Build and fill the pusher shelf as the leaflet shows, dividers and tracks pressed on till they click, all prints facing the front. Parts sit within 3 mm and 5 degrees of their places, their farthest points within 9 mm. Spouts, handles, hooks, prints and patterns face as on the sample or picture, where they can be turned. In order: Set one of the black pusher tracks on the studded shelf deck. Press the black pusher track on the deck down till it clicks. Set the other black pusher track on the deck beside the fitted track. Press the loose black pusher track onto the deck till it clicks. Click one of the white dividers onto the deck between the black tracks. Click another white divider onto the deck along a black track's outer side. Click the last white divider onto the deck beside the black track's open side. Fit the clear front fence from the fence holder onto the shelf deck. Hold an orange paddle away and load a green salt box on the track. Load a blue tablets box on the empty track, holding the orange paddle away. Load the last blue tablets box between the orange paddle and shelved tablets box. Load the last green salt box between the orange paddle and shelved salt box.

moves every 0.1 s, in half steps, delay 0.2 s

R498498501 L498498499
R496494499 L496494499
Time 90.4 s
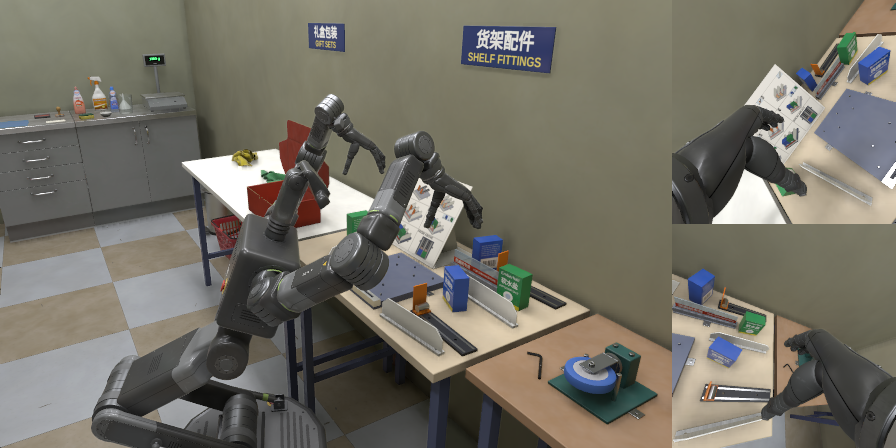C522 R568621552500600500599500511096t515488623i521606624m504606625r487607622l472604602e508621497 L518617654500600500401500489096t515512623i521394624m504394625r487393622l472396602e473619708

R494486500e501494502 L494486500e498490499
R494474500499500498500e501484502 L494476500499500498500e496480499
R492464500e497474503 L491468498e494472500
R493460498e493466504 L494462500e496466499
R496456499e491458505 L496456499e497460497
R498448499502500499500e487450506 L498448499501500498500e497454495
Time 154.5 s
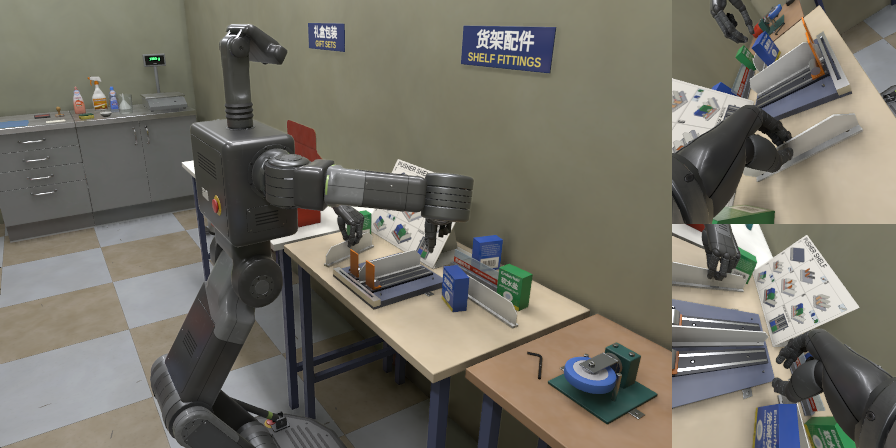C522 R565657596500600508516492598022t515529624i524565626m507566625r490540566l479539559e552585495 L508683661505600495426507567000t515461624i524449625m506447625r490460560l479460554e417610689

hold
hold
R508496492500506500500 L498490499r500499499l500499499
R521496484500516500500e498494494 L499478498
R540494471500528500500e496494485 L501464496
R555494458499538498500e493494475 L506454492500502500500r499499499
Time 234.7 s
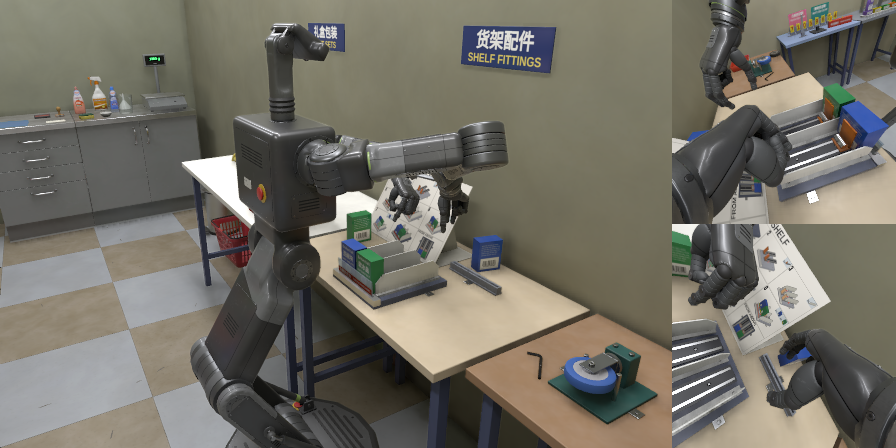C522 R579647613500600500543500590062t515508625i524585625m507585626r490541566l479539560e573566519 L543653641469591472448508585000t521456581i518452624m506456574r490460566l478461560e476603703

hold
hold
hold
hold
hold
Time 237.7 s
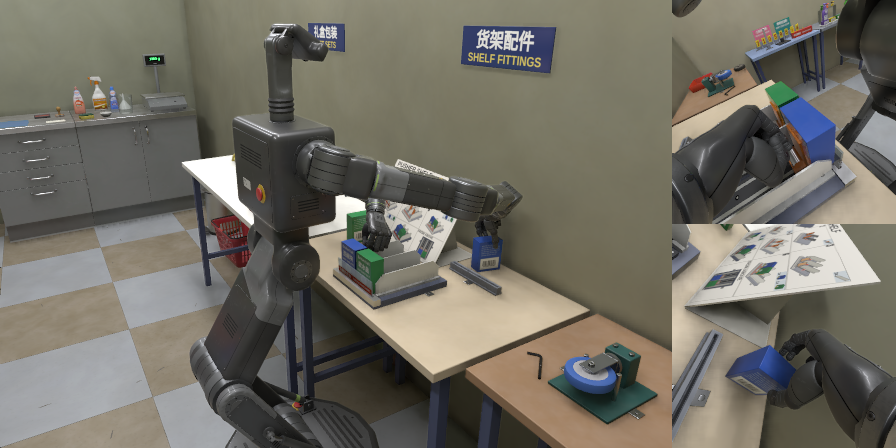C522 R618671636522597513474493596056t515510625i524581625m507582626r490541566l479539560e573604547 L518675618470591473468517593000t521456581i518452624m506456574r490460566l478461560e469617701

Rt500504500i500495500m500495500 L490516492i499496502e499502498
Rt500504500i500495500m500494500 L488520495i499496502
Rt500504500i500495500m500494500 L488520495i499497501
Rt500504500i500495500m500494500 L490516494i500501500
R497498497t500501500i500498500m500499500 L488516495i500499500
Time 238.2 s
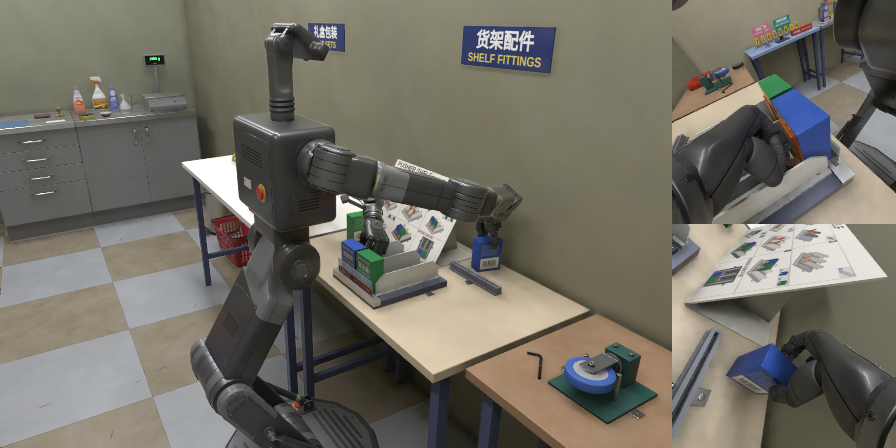C522 R619672636522597513474493596043t515516625i524574625m507574626r490541566l479539560e573605548 L517679617471592473467517593000t521456581i517453624m506456574r490460566l478461560e468619700

Rt501509499i499498500m500497499r500500499l500501499
Rt501517497i499494499m499493497r500500497l501500497 Li499497501
Rt502523495i499490498m499489496l501500497 L487516499i499496501
Rt501521495r500500497l501500497
R496492501t501522495i499487497m500487496r500500497l501500497 L495516503
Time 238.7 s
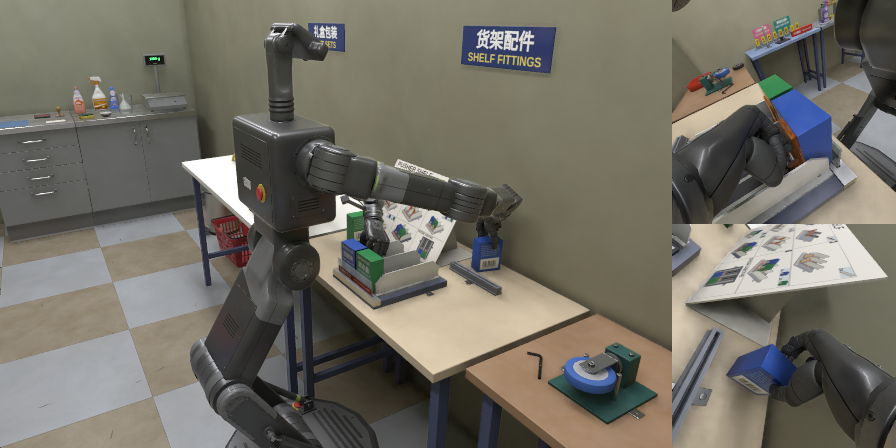C522 R619672636522597513474493596038t515519624i524572626m506572625r490541564l479539558e573605548 L517680617471592473467517593000t521456581i518455623m506456574r490460566l478461560e469619700

R496482501r500500497 L505516509i499494502
R498464499502496499500r500500497l500500498 L522516519i499492503
R499446498502490499500e509472494 L539516529
R499424498502482499500i498489497r500501497l500501498e510462491 L548516533
R493400496504474499500e513454486 L553518533i498494501
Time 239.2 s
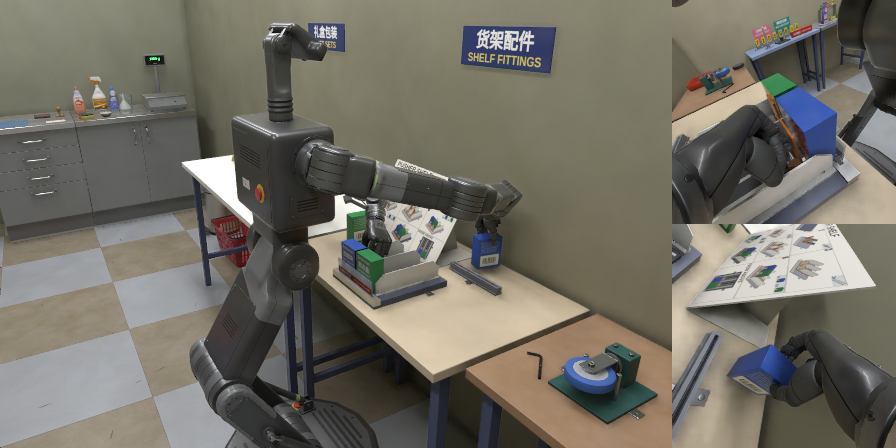C522 R618668636522597514472493596037t515519624i524571625m507571625r490540560l479539554e573604547 L520680618470591472468517593000t521456581i518454624m506456574r490460566l478461560e470620699

R478384489504466499500e513452478 L553518533i499495501
R460378482504460499500r499501498l500501499e510450468 L553518533i498495502
R436390476502458499500e507456459 L553518533i498494502
R415404469500456500500e506460453 L551518534i499497501
R395424464499456502500r500501499l500501499e502470448 L551518534i499500500
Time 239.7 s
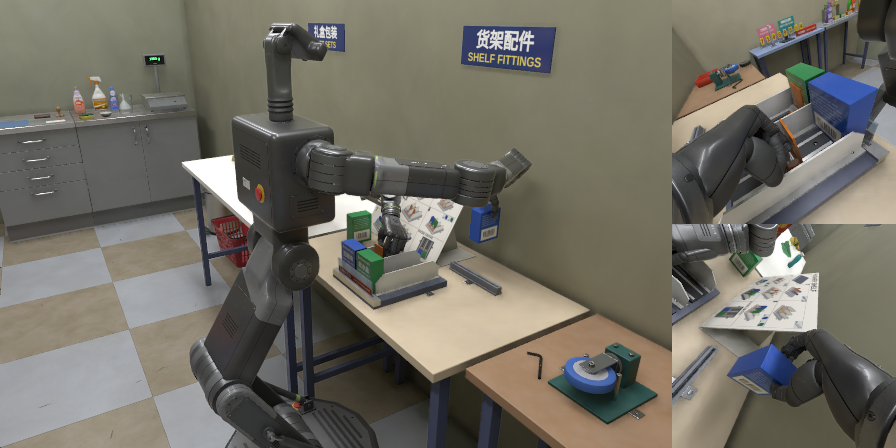C522 R612642634518596522447491584037t515519624i524571625m507571625r490542557l479541552e576593542 L533680626469591472468518593000t521456581i518455623m506456574r490460566l478461560e476620696

R382442463499456502500e501476450 L551518536i500501500
R375456466498454501500e500480461 L546518533i499499501
R372464472498450499500 L534518528i500501500
R368468480496448499500 L520518521i500502499
R365480485495444497500
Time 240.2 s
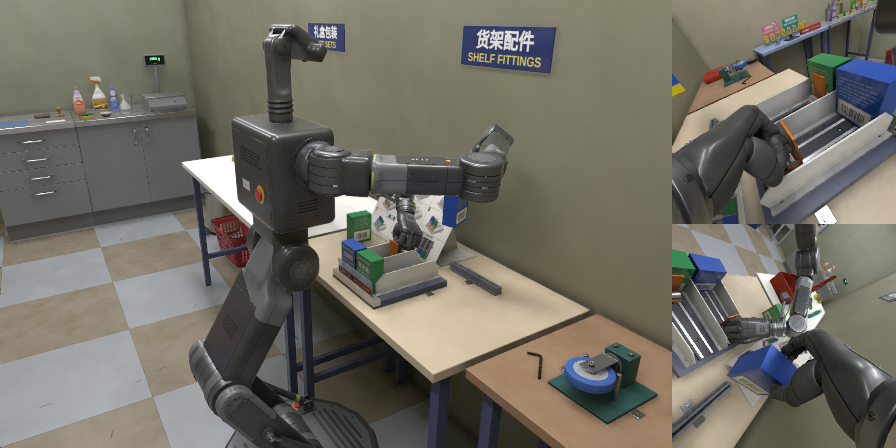C522 R584626625510596527419492558037t515519625i524571625m507571625r490543556l478542551e576585530 L545680632469591472468518593000t521456581i518457623m506456574r490460566l478461560e485620691

R365488491495442495500e502490524 L501518512
R365498497497440495500e503490541
R367506505496440493500e503494555 Li500502499
R378512508496442493500e500502568
R397518511498448494500e497506571 Li500503499
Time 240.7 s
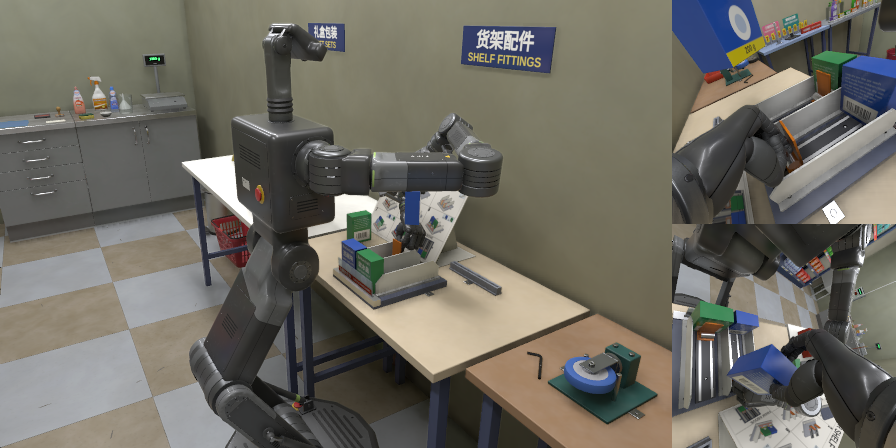C522 R550623621501596527401498512037t515519625i524571625m507571625r490543556l478542551e577583532 L547680633470591472468517593000t521456581i518457622m506456574r490460566l478461560e487619689

R422520511499458496500e495508559
R446536508498464501500e495518549 Li501504498
R470554504497466505500
R486568504496468509500
R497576503494470510500 Li500504498
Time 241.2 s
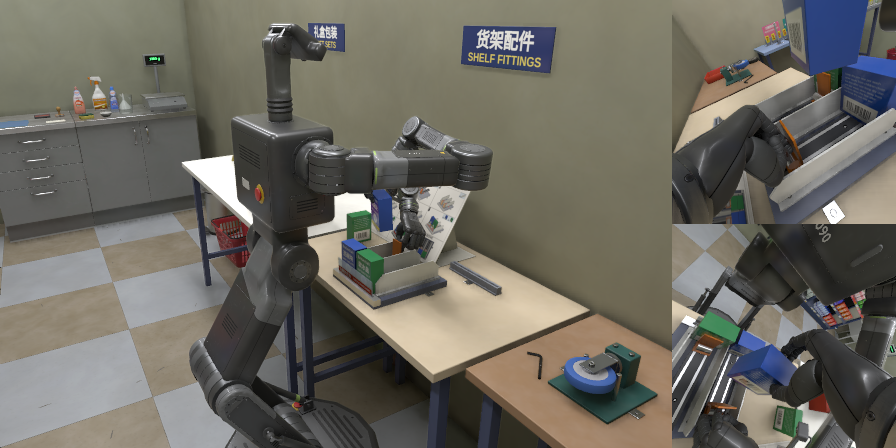C522 R528630623494597524404501471037t515519625i524571625m507571625r490543556l478542551e576585548 L548680633470591472468518593000t521456581i518458622m506456574r490460566l478461560e487619689

R499568502496476509500 Li500505498
R500548500498484507500e492526517
R500526500499490502500 Li501505498
hold
R501500502
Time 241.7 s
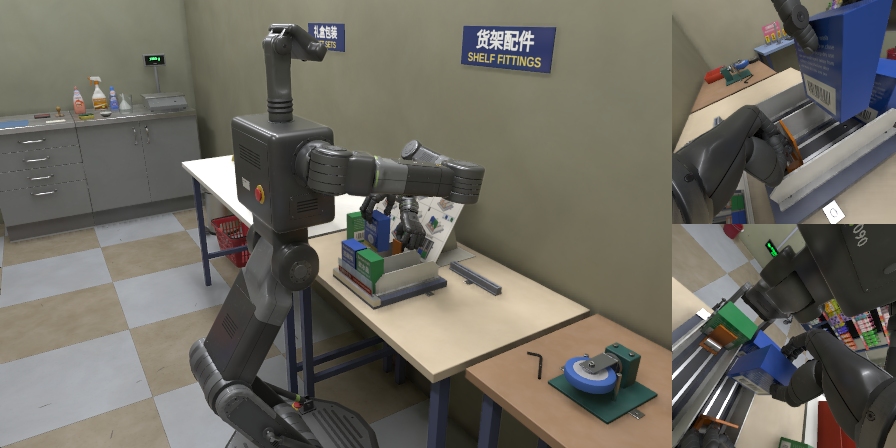C522 R527646622482597519413493452037t515519625i524571625m507571625r490543556l478542551e573596555 L548680633470591472468518593000t521456581i518458622m506456574r490460566l478461560e487619689

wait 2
Li500504498
Li500503498
R503498503
hold
R503498503
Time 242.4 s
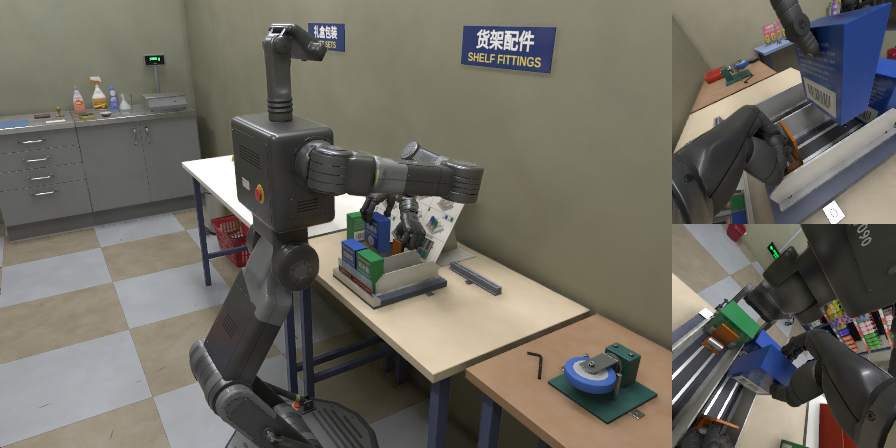C522 R527646622482597518413494451037t515519625i524571625m507571625r490543556l478542551e573596556 L548680633470591472468518593000t521456581i518458622m506456574r490460566l478461560e487619689

hold
Li501504498
Li501505498
hold
hold
Li501505497
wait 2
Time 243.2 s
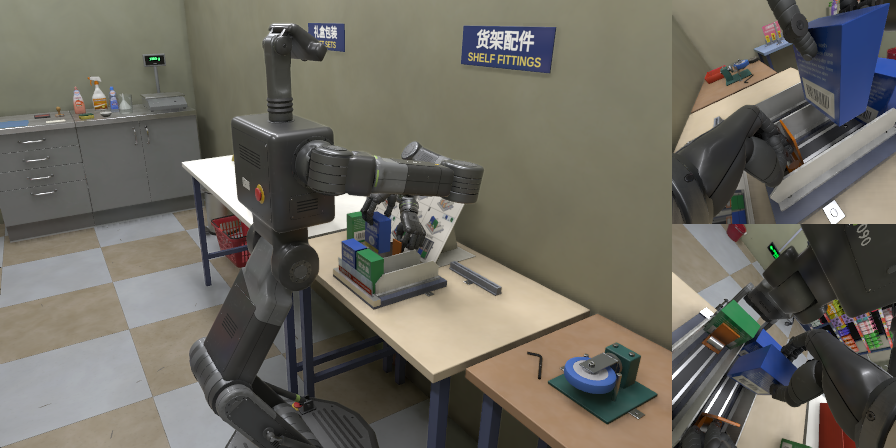C522 R527646623482597518413494451037t515519625i524571625m507571625r490543556l478542551e573596556 L548680633470591472468518593000t521456581i519458622m506456574r490460566l478461560e487619689

Li500507497
Li499504498
Li500504498
Li501504498
R499504502
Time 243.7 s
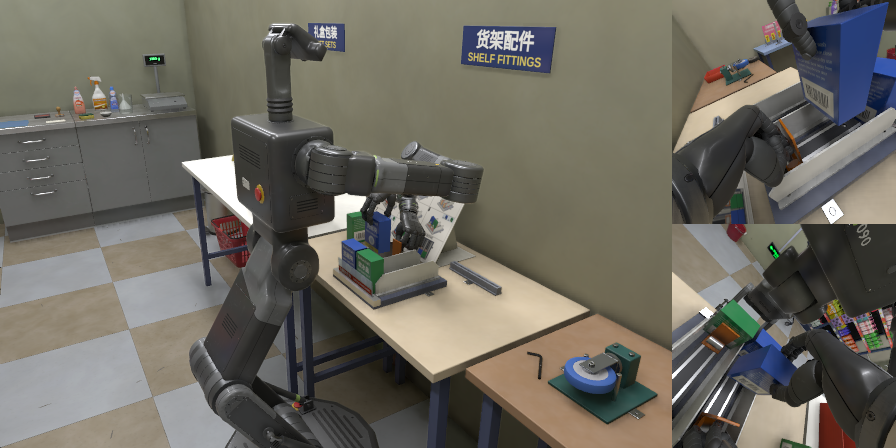C522 R527646623483597518413494451037t515519625i524571625m507571625r490543556l478542551e573596556 L547680633470591472468517593000t521456581i519461621m506456574r490460566l478461560e487619689

R491514505499498496500 Li499501500
R488532503498496494500 Li501502499
R492550502 Li501503499
R499560502 Li500501499
R501560502e492526502 Li499500500
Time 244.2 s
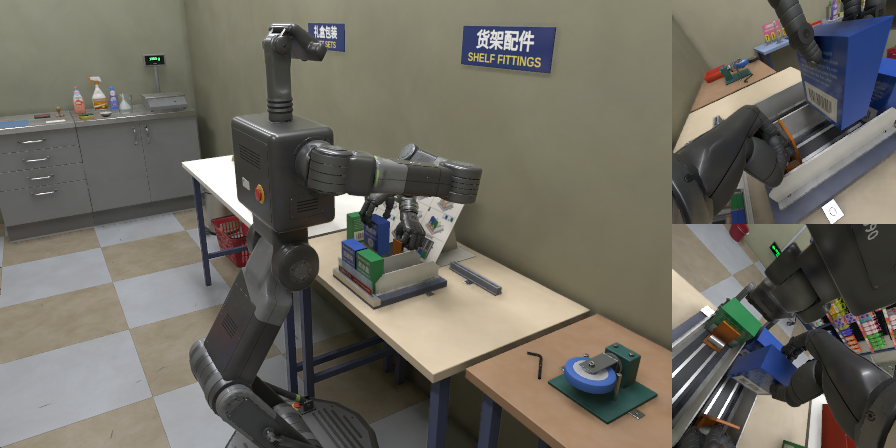C522 R526649623484597518414495450037t515519625i524571625m507571625r490543556l478542551e572598558 L547680633470591473468517593000t521457581i519463620m506456574r490460566l478461560e487619689

R500552500e494520502 Li498497501
R502536499t500523495i499489498m499489497 Li498497500
R502520499 Li497497501
Li497496501
Li496495501
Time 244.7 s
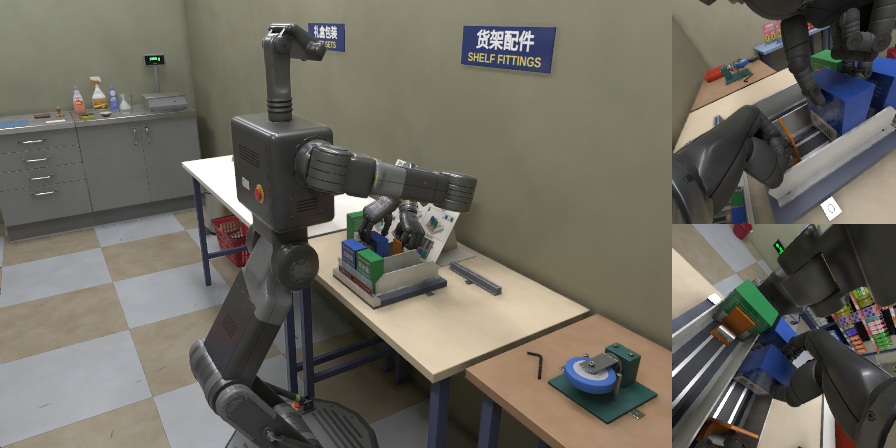C522 R525663624485597517414495449037t515519625i524571625m507571625r490543556l478542551e571604559 L547680634470591473468517593000t521458581i519461621m506456574r490460566l478461560e487619689

Li496494502
Li496493502
Li495493502
Li495492502
R503498497 Li495491503
Li494490503
R503498497 Li494489503
Li493488503
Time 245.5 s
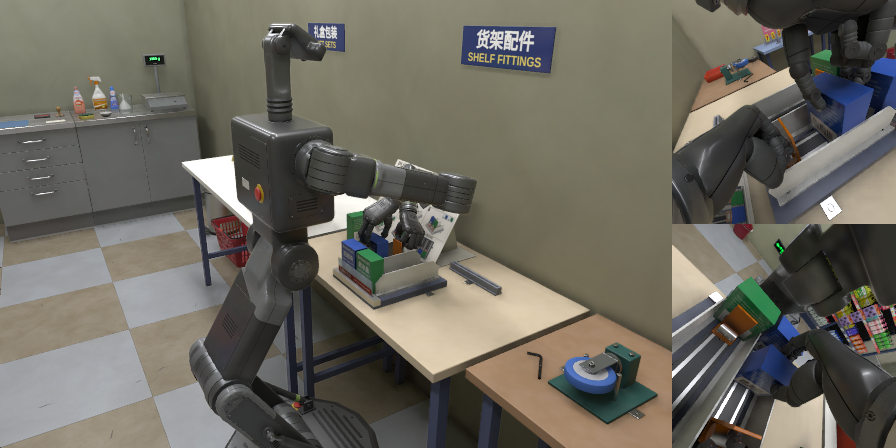C522 R526664624485597517414496449037t514519624i524571626m506571626r490543556l478542551e570605559 L547680634470591473468517593000t521458581i518460622m506456574r490460566l478461560e486619689

Li493487503
Li493487503
Li492486504
R503500497t502522495m500488496 Lt500498499i492485504
Rt502518496i499491498m500490497
R503502497t501507499i500497499m500496499 Li492484504
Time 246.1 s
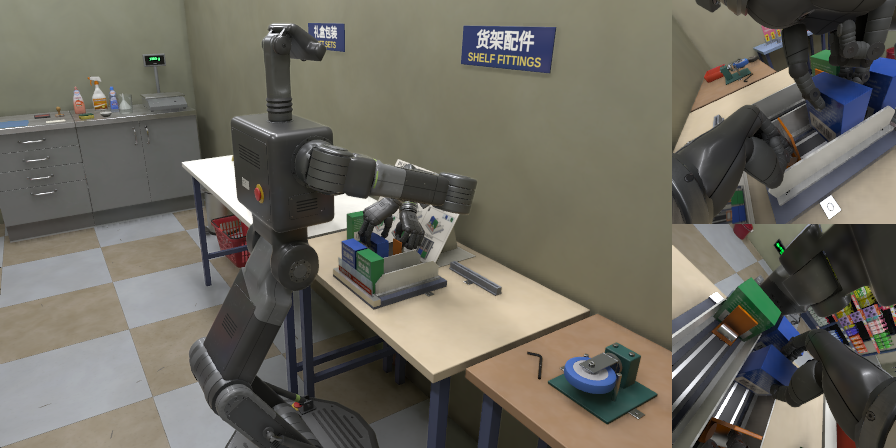C522 R526664623485597517414496449037t514519624i524571626m506571626r490543556l478542551e570605558 L547680634469591473468517593000t521458581i518459622m506456574r490460566l478461560e486619689

R503502497t500499500i500501500m499500500 Li491482504
Ri500501500m500501500
Rt500499500i500502500m500502500 Li490481504
Rt500499500i500503500m500503500
Rt500496500i500506500m500506500r500500501l500500501 Li489479505
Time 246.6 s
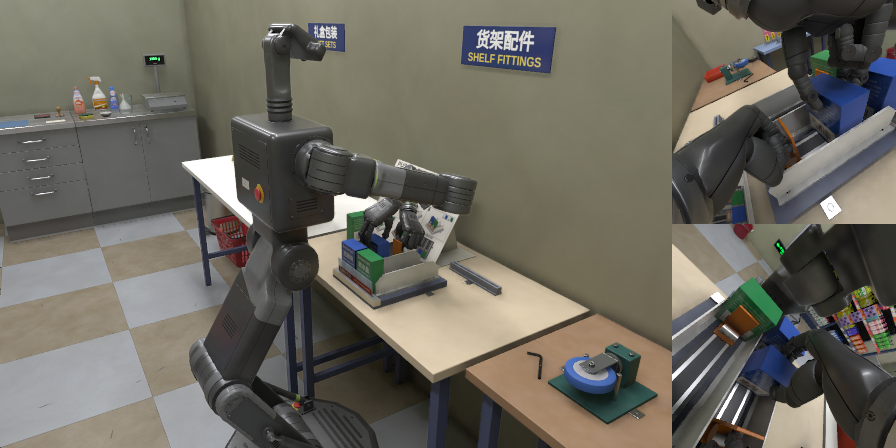C522 R526665623485597517414496449041t514516625i524572626m506572626r490543556l478542551e570605558 L547680634470591473468517593000t521456580i518457621m506456574r490460566l478461560e486619689

Rt500493500i500508500m500509500r500500503l500498504 Li491485505
Rt501495500r500499503l500499503
R502488499t501499500r500498506l501498505 Li492487504
R501474498m500501500l500500503 Li493489504
R507458494502506499500r500500504l500500503 L492518494i492486504
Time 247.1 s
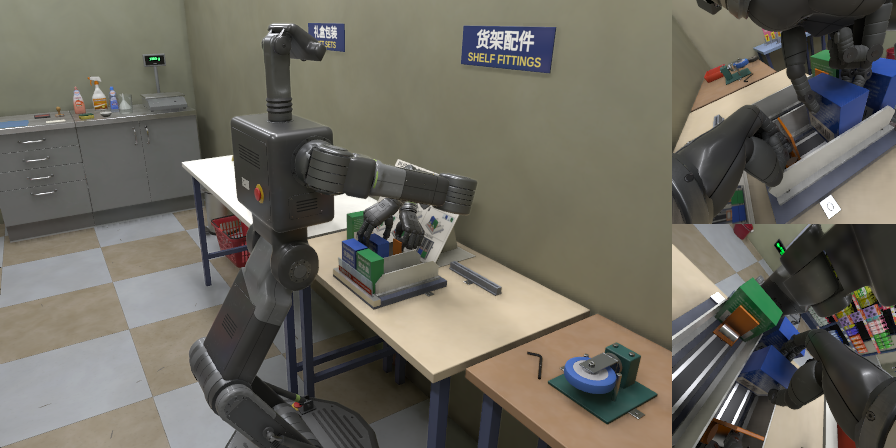C522 R526665623485597517414496449056t514510625i524581626m506581626r490542559l478540554e570605558 L547680635470591473468517593000t521456580i518456622m506456574r490460566l478461560e486619689

R513450486502512499500r500500502l500500502 L480518487i494490503
R524452473500524500500r500500502e518472445 L468518482
R532462458499536502500l501500501e518474423 L461516479i493488504
R544470447501548502500r500500502l501500501 L459516478i494491504
R549476437501554502500 L459516478i494489504
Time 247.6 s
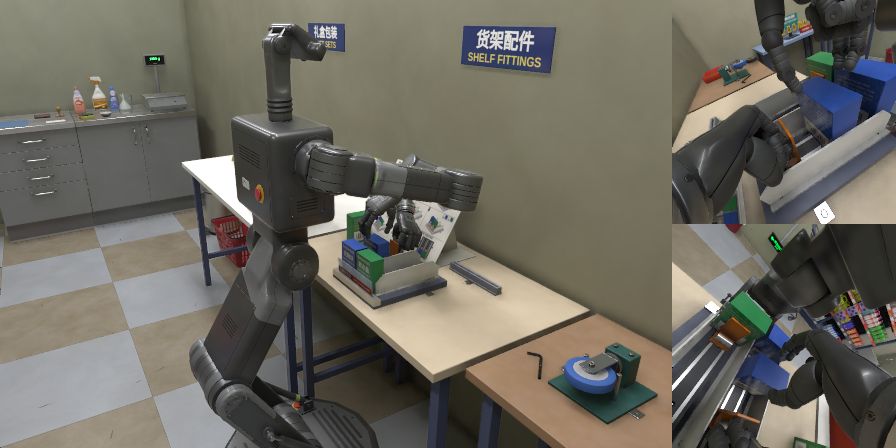C522 R528655620487597519410496457055t515511625i524581625m506582626r490541564l478540558e573600552 L543680632470591473468517593000t521456580i518458621m506456574r490460566l478461560e484619691

R554480432500560500500 L456516477i495493503e473504516
R556480431500562500500 L454516477e475502515
R556478433500562500500 L460516482
R555478433500562500500 L465516485i496493503
R553480434500560500500 L473516491i496494503
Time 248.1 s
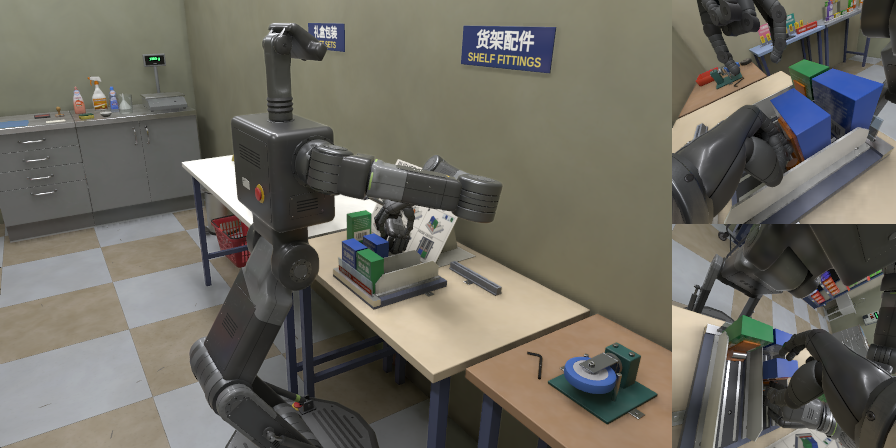C522 R541649605497597524400496504055t515511625i524581625m506582626r490541566l479540559e574595521 L533680626470592473468517593000t521456580i519459621m506456574r490460566l478461560e477619696

R550482439500556500500e454474400 L482514495i496495502
R542484449500548500500e458474420 L487512499i497495502
R535486461500538500500 L487512499
R526492472498528501500 L490510501
R518492483498520501500 L490508501i497495502
